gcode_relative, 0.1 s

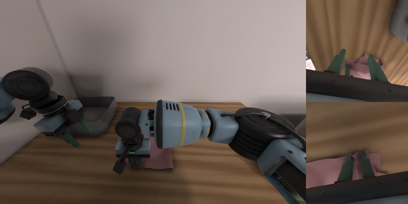R 473 65 775, 0 1 -100, 1 100 1, 19. L 502 250 894, 8 -21 -98, 98 -16 11, 51. Base. Head 0 30. Camera 249 0 1181, 87 0 -50, 0 -100 0

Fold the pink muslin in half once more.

T1 G91 G1 X-0.3 Y0.7 Z-0.9 A0.0 B0.0 C0.0 S10.2
